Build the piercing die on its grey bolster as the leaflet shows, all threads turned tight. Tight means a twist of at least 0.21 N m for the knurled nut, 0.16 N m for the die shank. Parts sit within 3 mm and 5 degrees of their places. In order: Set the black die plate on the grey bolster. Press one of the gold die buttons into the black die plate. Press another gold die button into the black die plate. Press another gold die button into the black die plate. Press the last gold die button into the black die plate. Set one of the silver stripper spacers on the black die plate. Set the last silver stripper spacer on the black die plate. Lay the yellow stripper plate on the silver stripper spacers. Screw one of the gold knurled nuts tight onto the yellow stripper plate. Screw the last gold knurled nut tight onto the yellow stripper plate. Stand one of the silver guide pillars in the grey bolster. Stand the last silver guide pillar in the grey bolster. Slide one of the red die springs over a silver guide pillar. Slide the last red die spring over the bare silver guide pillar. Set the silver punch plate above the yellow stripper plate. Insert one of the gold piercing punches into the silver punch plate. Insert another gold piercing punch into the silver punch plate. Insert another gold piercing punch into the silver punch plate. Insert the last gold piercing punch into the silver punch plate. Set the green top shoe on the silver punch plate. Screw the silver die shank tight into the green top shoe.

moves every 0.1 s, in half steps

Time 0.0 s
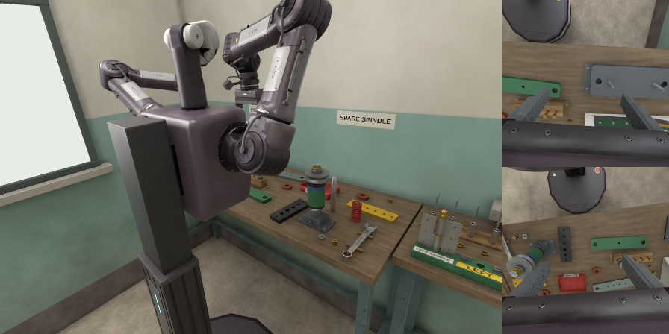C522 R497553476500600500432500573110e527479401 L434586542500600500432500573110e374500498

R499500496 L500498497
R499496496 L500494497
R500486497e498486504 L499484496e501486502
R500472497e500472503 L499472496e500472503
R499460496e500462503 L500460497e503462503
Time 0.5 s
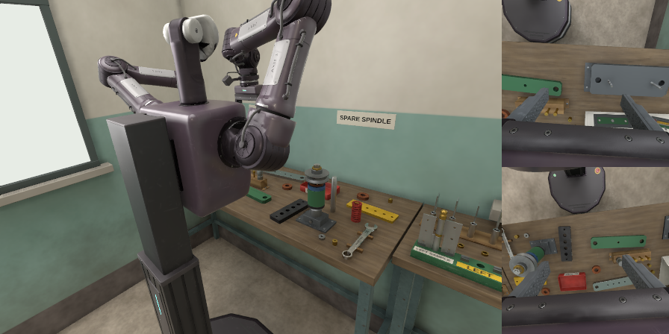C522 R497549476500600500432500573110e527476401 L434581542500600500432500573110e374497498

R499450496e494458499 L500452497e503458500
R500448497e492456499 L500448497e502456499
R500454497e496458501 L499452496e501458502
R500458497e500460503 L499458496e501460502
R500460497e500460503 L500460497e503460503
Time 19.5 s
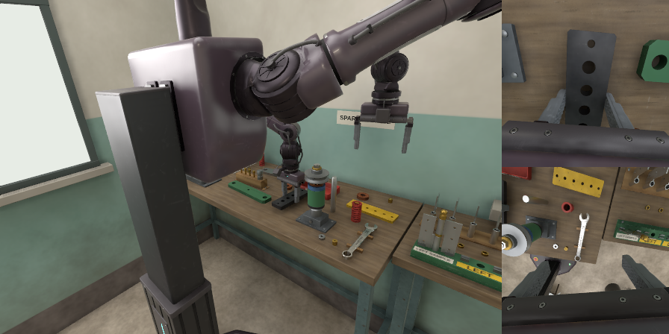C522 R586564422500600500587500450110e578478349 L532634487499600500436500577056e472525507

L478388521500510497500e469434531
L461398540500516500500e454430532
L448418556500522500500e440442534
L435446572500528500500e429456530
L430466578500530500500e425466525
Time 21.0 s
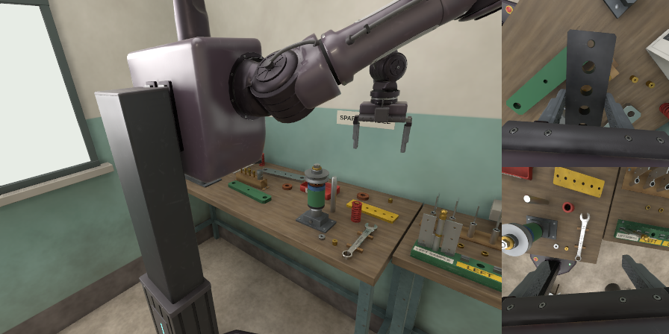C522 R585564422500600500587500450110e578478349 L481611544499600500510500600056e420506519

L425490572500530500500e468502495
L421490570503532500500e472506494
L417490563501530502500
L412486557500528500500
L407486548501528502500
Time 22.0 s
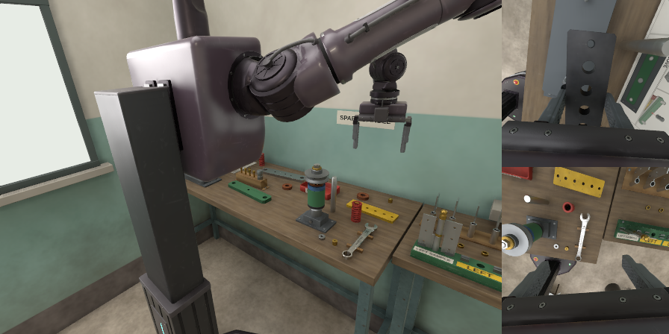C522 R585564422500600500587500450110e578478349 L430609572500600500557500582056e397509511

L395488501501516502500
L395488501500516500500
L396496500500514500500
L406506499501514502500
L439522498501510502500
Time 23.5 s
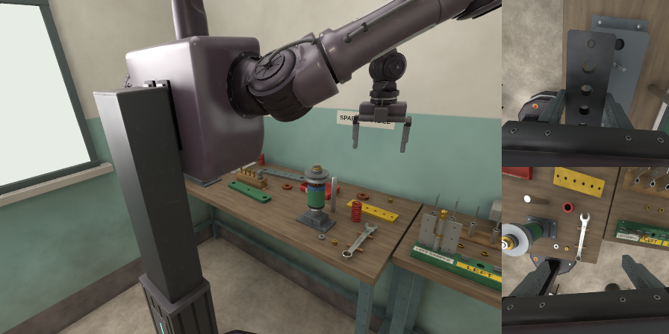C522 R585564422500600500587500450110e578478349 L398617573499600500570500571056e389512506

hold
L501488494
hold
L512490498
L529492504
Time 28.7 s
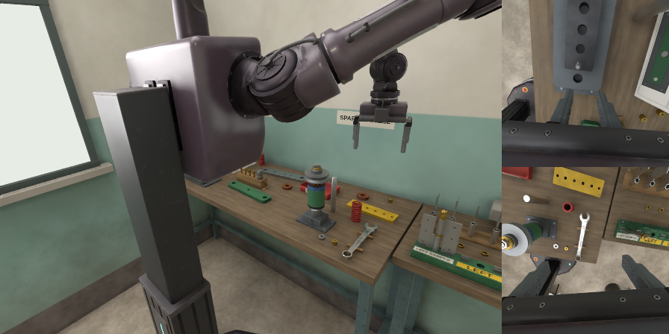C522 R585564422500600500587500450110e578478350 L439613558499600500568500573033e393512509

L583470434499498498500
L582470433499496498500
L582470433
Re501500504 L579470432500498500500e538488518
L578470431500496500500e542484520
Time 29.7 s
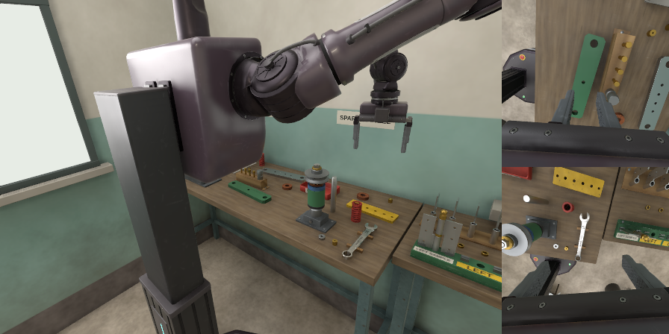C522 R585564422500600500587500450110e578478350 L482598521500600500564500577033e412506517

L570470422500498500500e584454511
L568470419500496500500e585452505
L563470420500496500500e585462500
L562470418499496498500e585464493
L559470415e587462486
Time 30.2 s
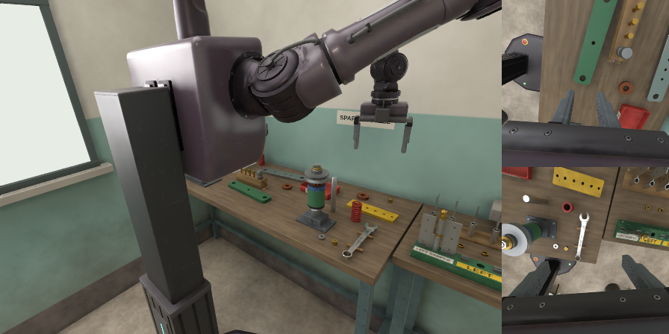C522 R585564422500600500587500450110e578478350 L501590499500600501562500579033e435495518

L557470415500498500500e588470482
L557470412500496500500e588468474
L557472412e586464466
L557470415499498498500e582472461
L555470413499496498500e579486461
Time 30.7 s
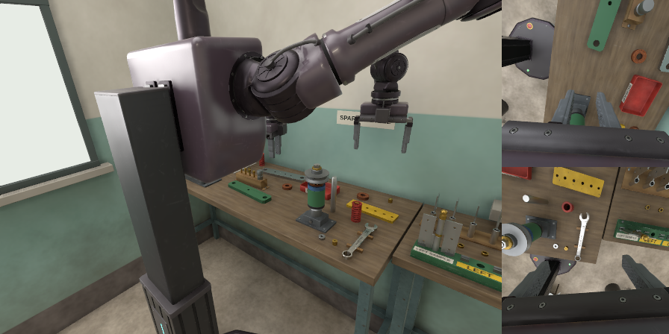C522 R585564422500600500587500450110e578478350 L518582476500600501560500580033e459485510

L555470413e577486455
L554470414499498498500e572472443
L552472418500496500500e567470437
L542476432e553484448
L527484452e536496465
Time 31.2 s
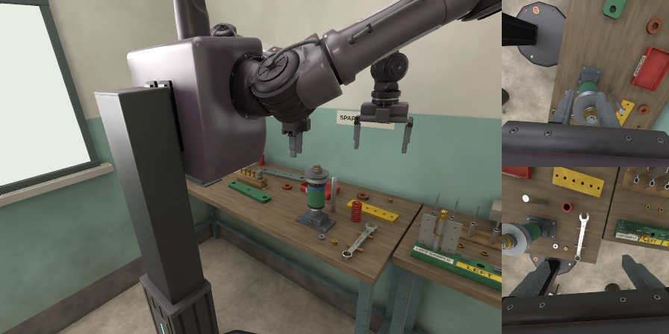C522 R586564421500600500587500450110e578478350 L533575453499600501557500582033e478479496

L511490475
L501496494
hold
hold
hold
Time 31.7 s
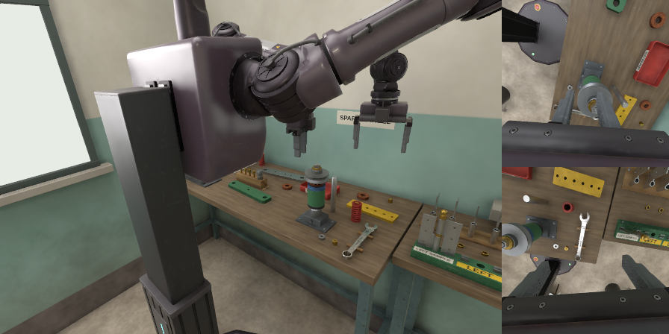C522 R585564422500600500587500450110e578478350 L535574450500600501557500582033e480479493

hold
L497500500
L494502502
hold
L494500502
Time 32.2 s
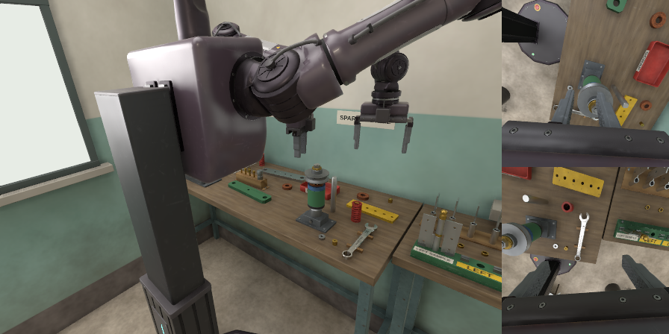C522 R585564422500600500587500450110e578478350 L535574450499600501557500582033e480479494

hold
hold
B501498498
B506491491
B513479478
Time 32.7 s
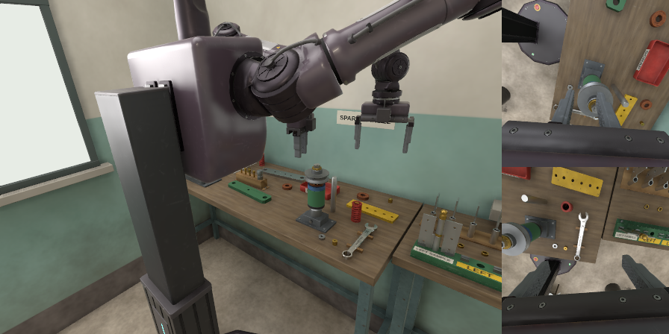C522 R586563420500600500586500449110e579478348 L536574450500600500558500581033e482479493

B521466465
B526458457
B527457456
B524462461
B517473472
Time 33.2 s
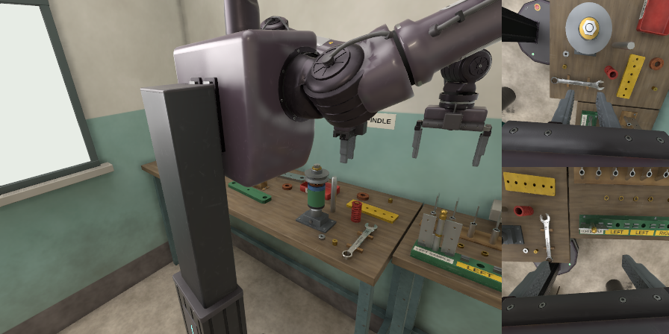C522 R616565394499600500578501437110e595478325 L570575430499600501569500572033e521479482

B508487486
hold
hold
hold
hold
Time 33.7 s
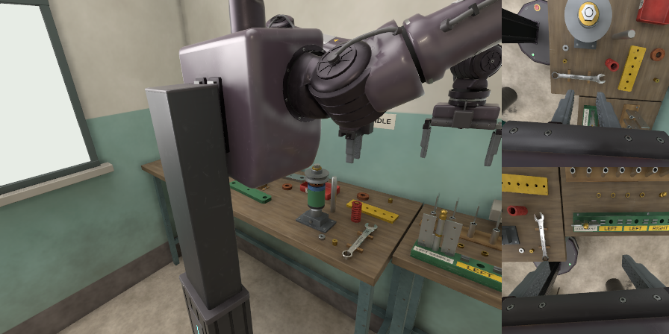C522 R615563392501600500576499435110e596478321 L570573429500600500571500570033e525479481

hold
hold
hold
hold
hold
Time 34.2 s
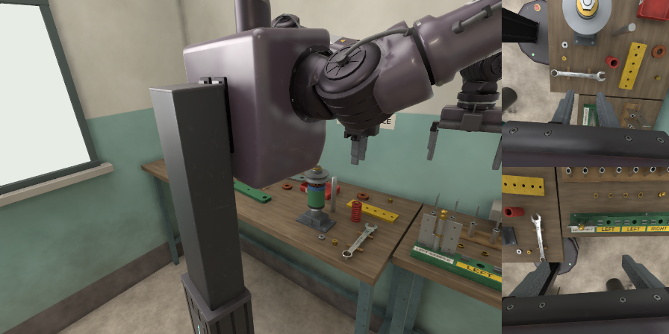C522 R618564390500600500576500435110e597478320 L573574427499600501571500570033e526479480

L485528497
L479560487
L471582480
R500500497 L467592478
L462598479e525554492
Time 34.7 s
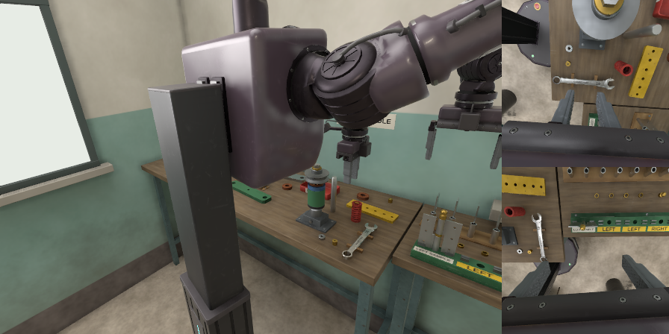C522 R618564390500600500576500435110e597478320 L567591424499600501571500570033e531489480

L459598482499500498500e522554489
L459598482e523560484
L462598479e522566482
L468598483499498498500e519568479
L472596484
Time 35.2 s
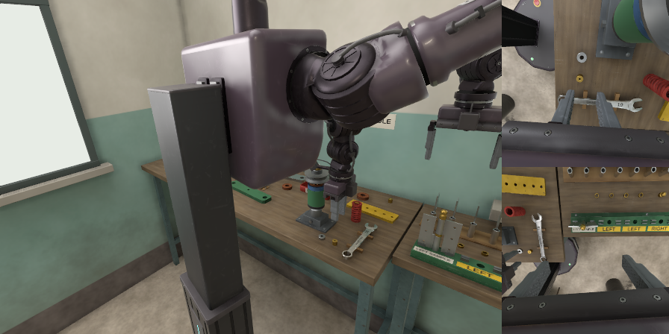C522 R617564390500600500576500435110e597478321 L557618418500600500571500571033e537506475

L480580491
L490558498
L496530501
hold
hold
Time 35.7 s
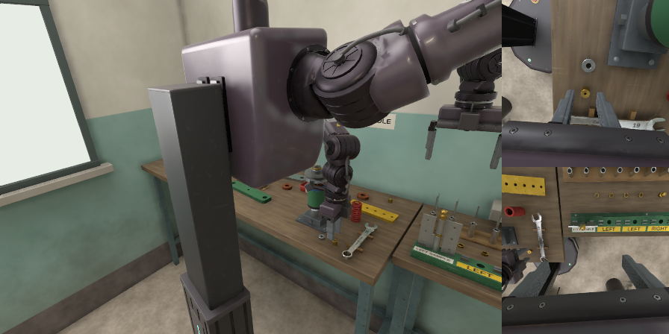C522 R617564390500600500576500435110e597478321 L555632417500600500570500571033e538516473

hold
hold
hold
L498498501
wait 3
L499514498e499520498
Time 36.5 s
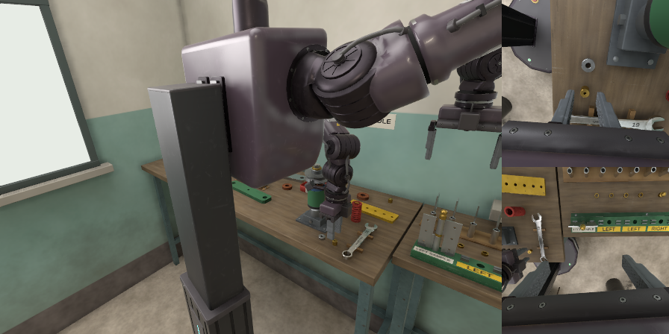C522 R617564390500600500576500435110e597478321 L555632417500600500570500571033e538516473

L502530496500502500500e496542498
L500534497e494544499
L499526498e494534499
L496514501
hold
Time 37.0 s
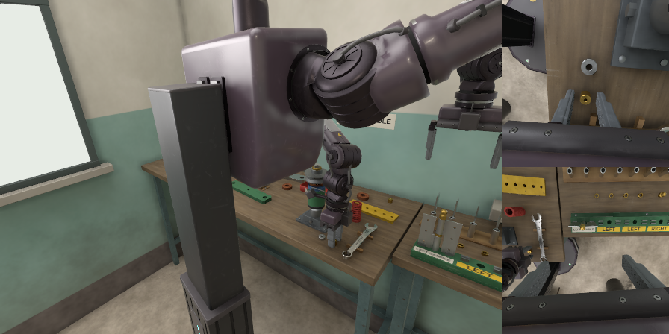C522 R617564390500600500576500435110e597478321 L556639417500600500571500570033e537524473

hold
L497498500500500500467
hold
hold
hold
hold
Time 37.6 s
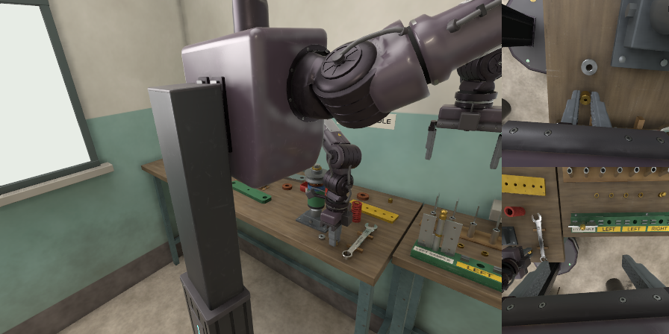C522 R617564390500600500576500435110e597478321 L556639417500600500571500570015e537524473

hold
hold
hold
L497468500
L497432500
L498408501
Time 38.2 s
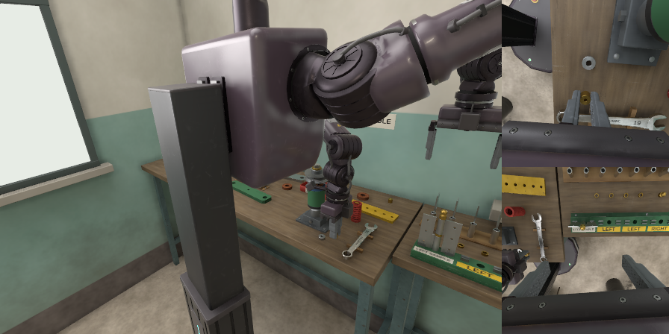C522 R617564390500600500576500435110e597478321 L556629417500600500571500570014e537520475

L498396501e495438519
Re501498504 L497390500e494430515
L496388501
L497390505
L496392511e479422515
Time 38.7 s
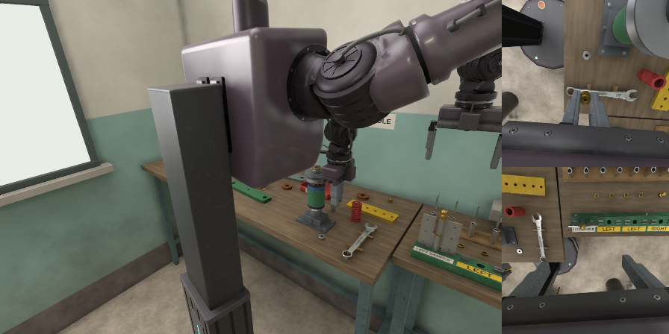C522 R617564390500600500576500435110e597478321 L556602417500600500571500570014e534502480

L495394525e467408517
L493400542e453422534
L490416563500498500500e436432545
L488436583e424436549
L486458597e419460553
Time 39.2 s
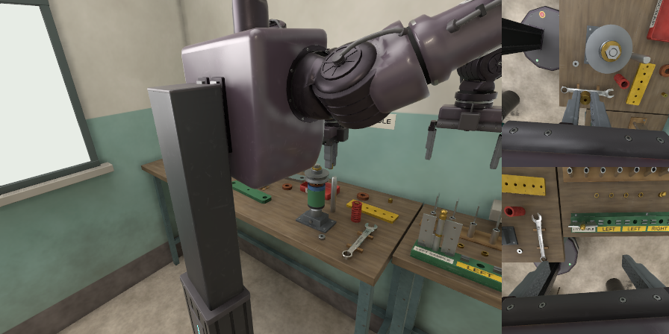C522 R617564390500600500576500435110e597478321 L554577434501600500571500571014e519481490

L485478605500498500500e420486558
L485496608e424504555
L485506608501498502500e430510547
L486512610e432512540
L485514608e433514535
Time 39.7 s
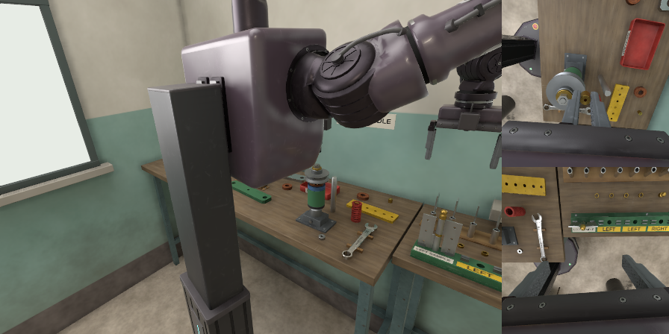C522 R617564390500600500576500435110e597478320 L550577463500600500569500572014e497481504

L481514606502498499500e434516531
L478512606e439518524
L474514607500498500500e441520520
L470514605e440526518
L466514603
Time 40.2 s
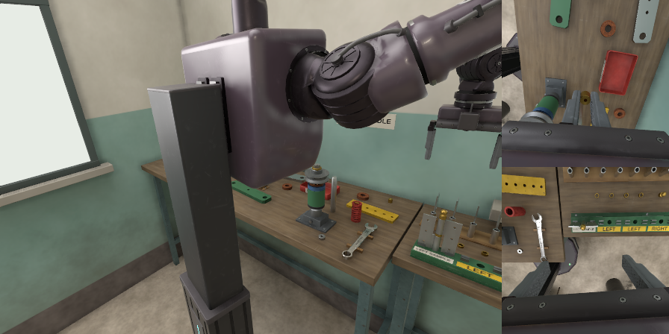C522 R617564390500600500576500435110e597478320 L544581493500600499568501573014e478486511

L460514603503498500500
L456514598
L452512596
L448512594500498500500e454516501
L444514593e459516500
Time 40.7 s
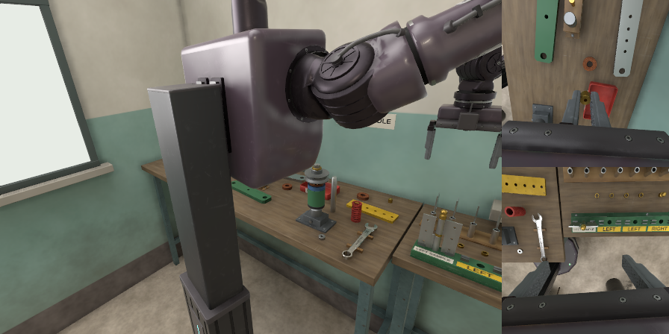C522 R617564390500600500576500435110e596478320 L531585520500600499567500574014e462493513

L442514589e460516499
L436514586503498500500
L434512583
L430512581500498500500
L427512578500498500500
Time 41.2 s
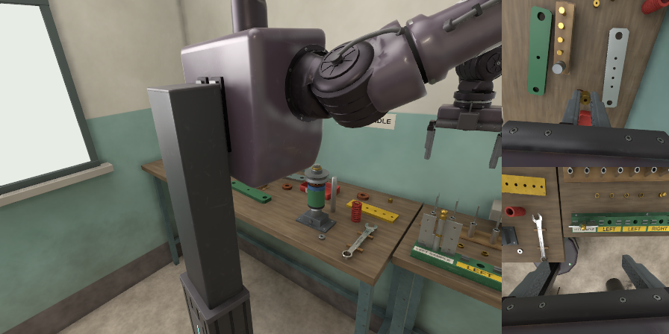C522 R617564390500600500576500435110e597478320 L513590544501600499566500575014e450499512

L424514578e480528498
L424512578e486526499
L424512575501498502500e496520501
L427512575e508508504
L426514577e515504506
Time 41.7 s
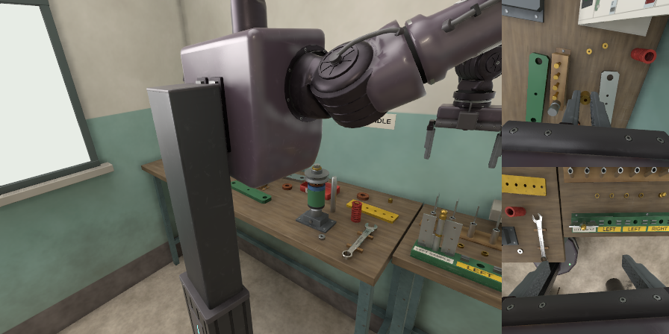C522 R617564390500600500576500435110e597478320 L492594566500600499565501576014e446504511

L429516574502498499500e522508508
L432526566
L454536545
L478542521
L494526505
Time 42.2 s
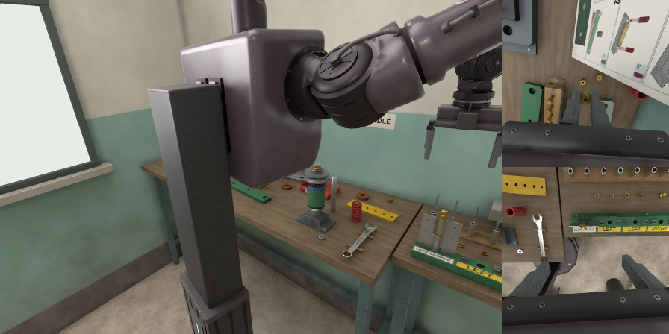C522 R617564391500600500576500435110e596478320 L479604579500600499565500576014e453508513

L500506497
hold
hold
hold
hold
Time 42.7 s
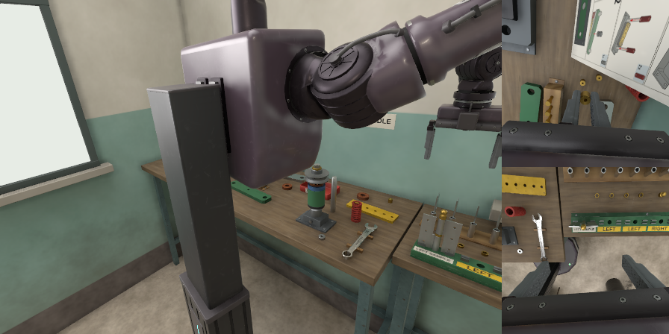C522 R617564390500600500576500435110e596478320 L479604579501600500565500576014e453508513

L501498494
L502498493
hold
hold
hold
B500502504
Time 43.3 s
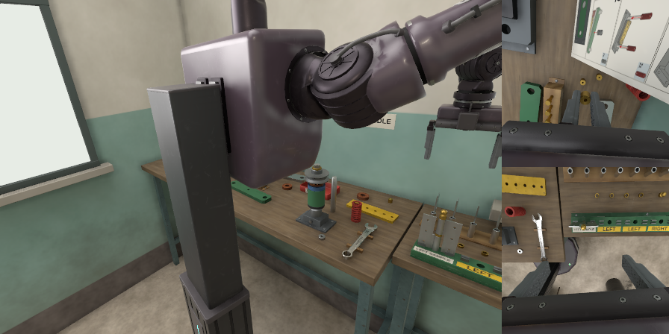C522 R617564390500600500576500435110e596478320 L480604578500600500565500576014e453508513

B499509517
B497518535
B495525548
B495527551
B496523543
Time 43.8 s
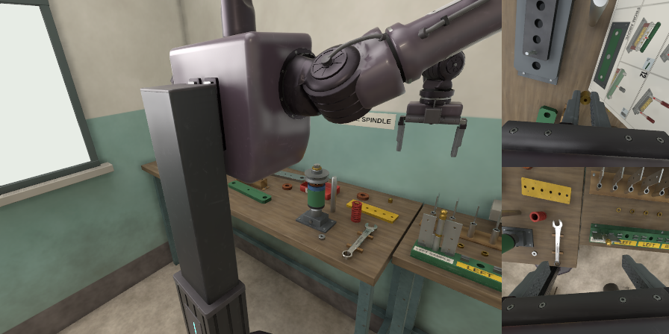C522 R608564414500600500584500446110e597478342 L447604582500600500554500584014e429508514

B498514526
hold
L519482485503500503500
hold
L499498496
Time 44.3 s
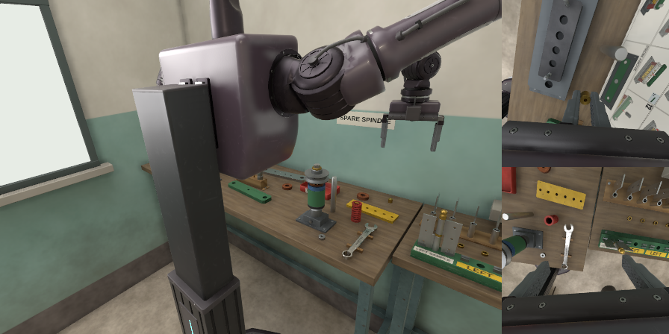C522 R606564421499600500586501449110e596479349 L438602582500600501550500586014e420508514

hold
hold
hold
hold
hold
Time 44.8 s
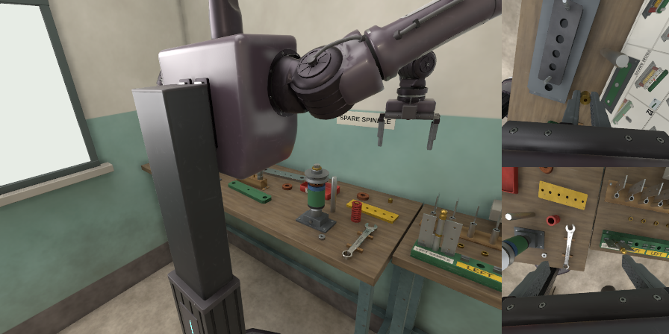C522 R603563423500600499587500450110e596478350 L435604583500600500550500587014e420508514

hold
R500500497 L480510485
L455526477e471520490
L436538472e462528482
L428544469e464518481
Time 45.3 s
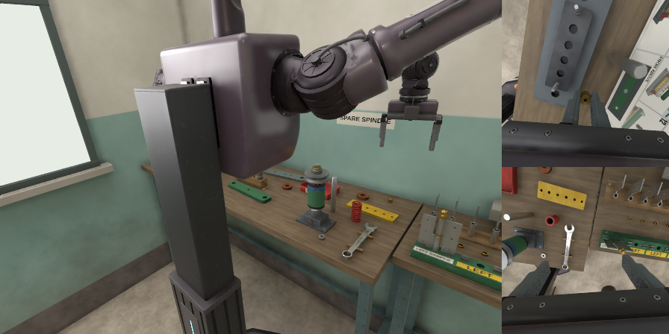C522 R604564422500600500586500450110e596478350 L428609579500600500550500587014e414511511

R499498496 L435550468e473514483
L450554471e485518489
L471552480
L488542492
L499522496
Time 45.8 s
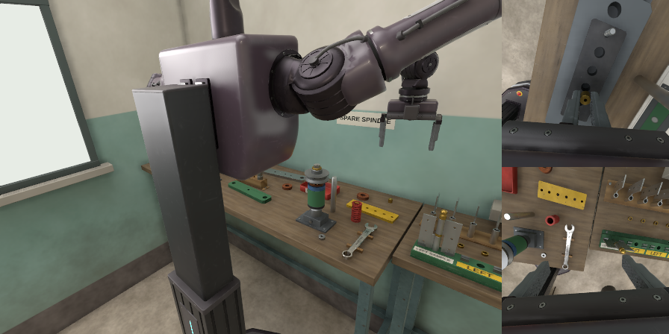C522 R604564422500600500586500450110e596478350 L417623574500600500550500587014e411515509

hold
hold
hold
hold
hold
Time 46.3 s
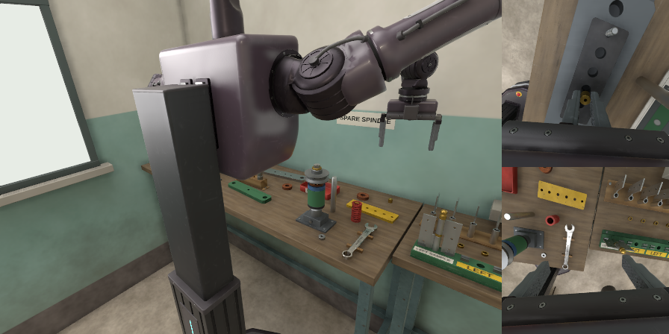C522 R604564422500600500586500450110e596478350 L416624574500600500550500587014e411515509

L499498498
hold
L497496497
hold
hold
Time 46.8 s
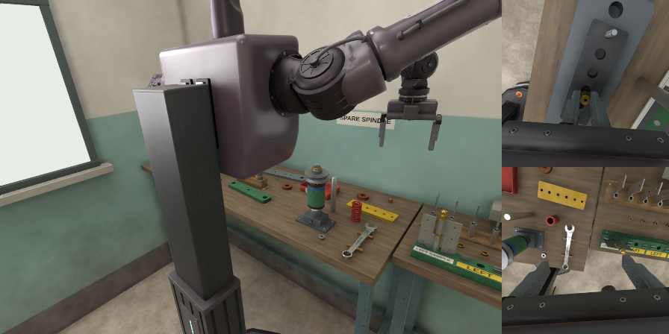C522 R604564422500600500586500450110e596478350 L416624574500600500550500587014e411515509

hold
L500506497494500489500
L500512500489500480500
L500512500493500485500
L502510499498500494500
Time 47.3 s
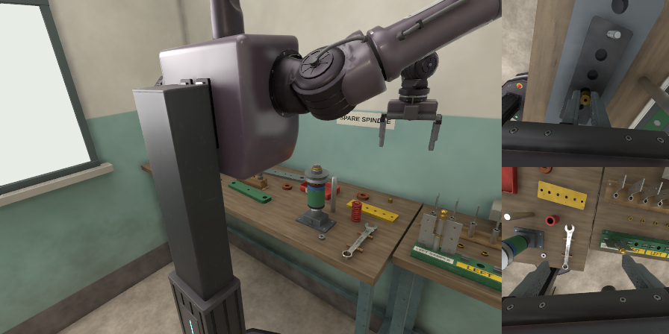C522 R604564422500600500586500450110e596478350 L416626574510599495550500587014e415518511

L500508497
L499506496
L497502497
L496500498
L497502500502500506500
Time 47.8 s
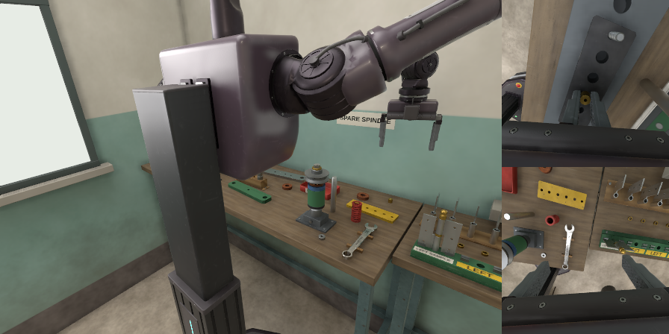C522 R604564422500600500586500450110e596478350 L416628574510599495550500587014e416520512

L499502498507500512500
L500502497509500514500
L502504496507500512500
L502504496505500509500
hold
